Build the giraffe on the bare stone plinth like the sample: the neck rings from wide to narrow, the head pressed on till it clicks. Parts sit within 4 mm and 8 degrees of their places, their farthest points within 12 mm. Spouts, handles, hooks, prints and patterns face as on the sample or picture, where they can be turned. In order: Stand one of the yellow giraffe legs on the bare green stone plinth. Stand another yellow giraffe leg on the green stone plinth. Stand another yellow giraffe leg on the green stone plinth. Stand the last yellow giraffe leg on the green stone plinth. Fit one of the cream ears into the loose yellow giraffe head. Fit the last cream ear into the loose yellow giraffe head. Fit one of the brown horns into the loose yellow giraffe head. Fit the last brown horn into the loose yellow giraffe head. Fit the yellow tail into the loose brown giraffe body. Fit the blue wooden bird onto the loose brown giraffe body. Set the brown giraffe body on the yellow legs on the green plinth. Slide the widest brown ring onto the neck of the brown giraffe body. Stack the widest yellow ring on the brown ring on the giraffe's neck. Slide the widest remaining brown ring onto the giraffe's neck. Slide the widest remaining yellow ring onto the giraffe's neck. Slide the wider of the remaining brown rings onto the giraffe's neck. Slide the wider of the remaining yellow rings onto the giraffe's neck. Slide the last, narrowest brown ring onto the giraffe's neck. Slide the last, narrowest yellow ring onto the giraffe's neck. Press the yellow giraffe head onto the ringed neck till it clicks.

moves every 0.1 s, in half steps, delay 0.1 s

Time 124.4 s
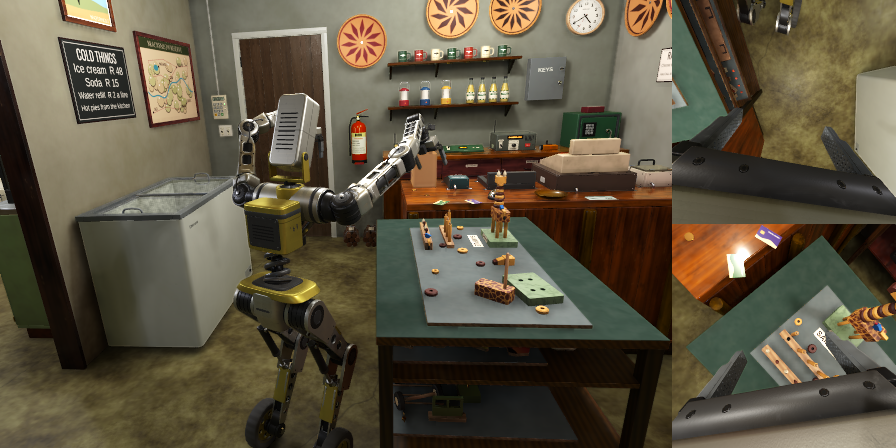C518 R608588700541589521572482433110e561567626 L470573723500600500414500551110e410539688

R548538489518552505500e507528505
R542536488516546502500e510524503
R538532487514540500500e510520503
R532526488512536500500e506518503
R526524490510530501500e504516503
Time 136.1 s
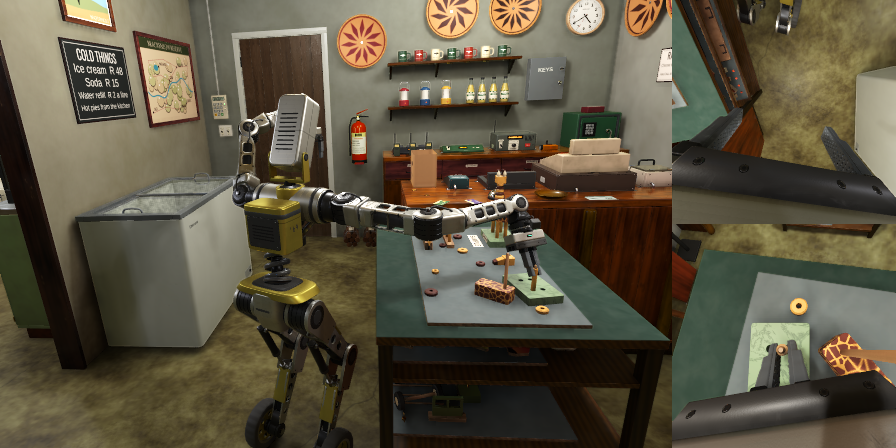C518 R646641531516587453405499468026e567600540 L470573723500600500414500551110e410539688

R500500502
R500500500
R500490502
R497476506
R496460512
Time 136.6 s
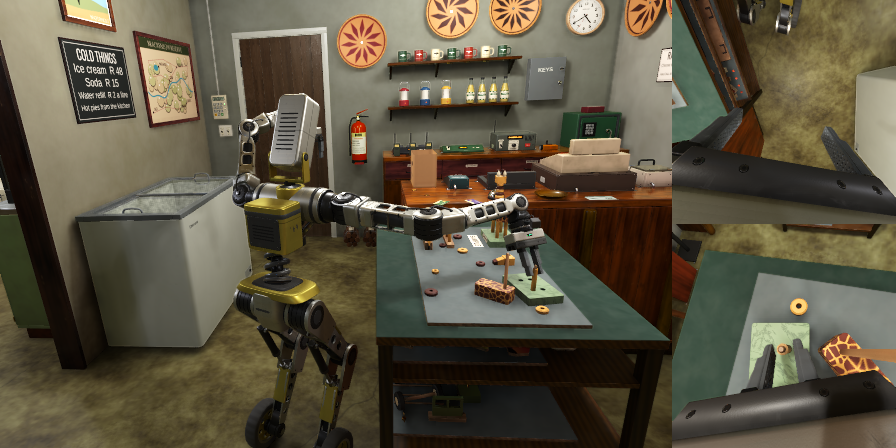C518 R645639532516587453405500468026e567600540 L470573723500600500414500551110e410539688

R495452518
R493460531500496500500
R491474549500492500500
R485488573500488500500
R483498592500484500500
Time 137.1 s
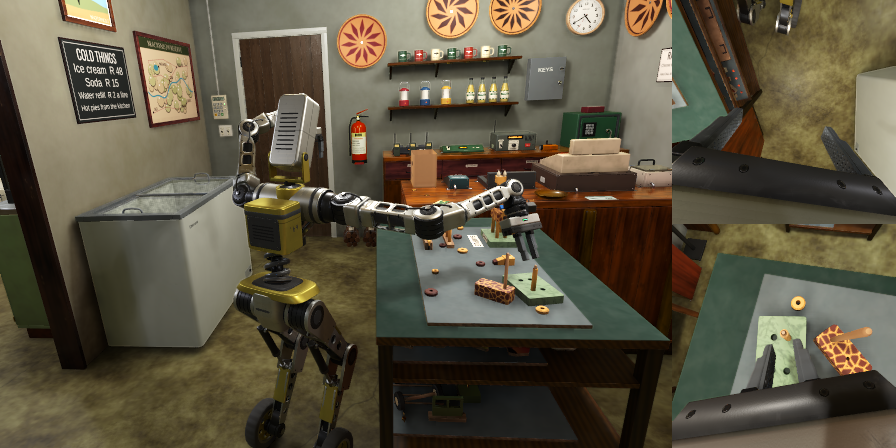C518 R643629541518587454407500464026e568599541 L470573723500600500414500551110e410539688

R481502602500482500500
R481502606500482500500
R479502606500482500500
R479502606500480502500
R481502606502480502500
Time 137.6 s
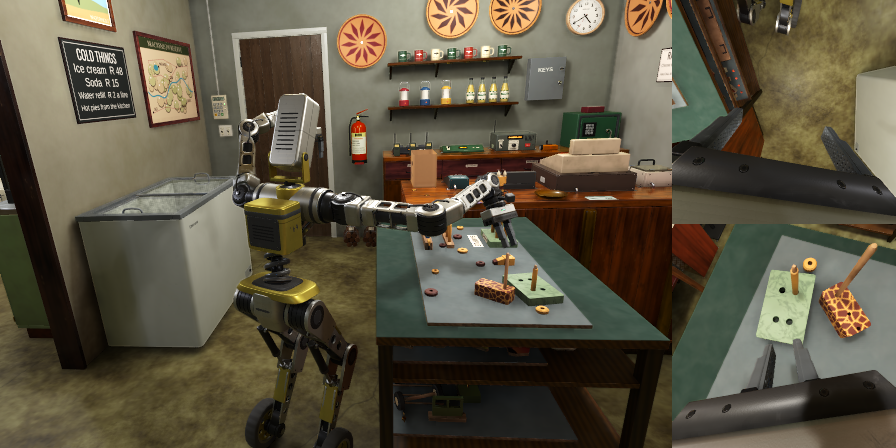C518 R638630570526586457414500448026e572597547 L470573723500600500414500551110e410539688

R481502604502482500503
R481500606500482500500
R481500606500480500500
R479502606502480500500e518484555
R479500606502482500500e519480561
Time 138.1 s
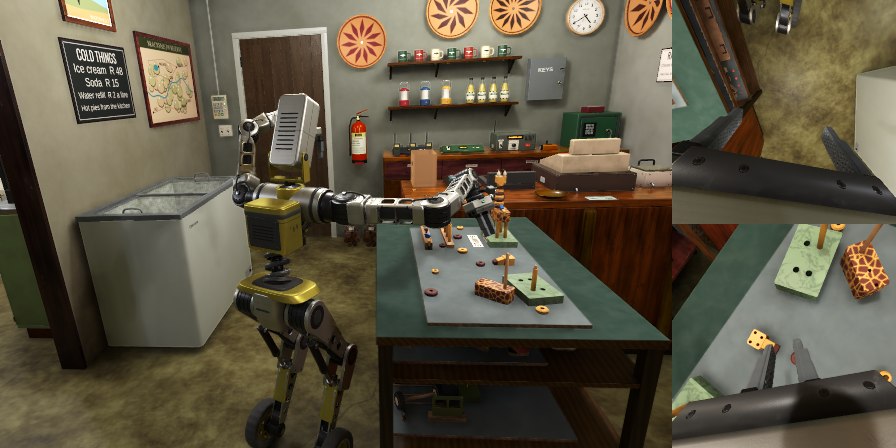C518 R632630599533586462425500433026e578594560 L470573723500600500414500551110e410539688

R481500606500482500500
R481502606500480500500
R481502606500480500500
R481500604500482500500
R479500606502482500500
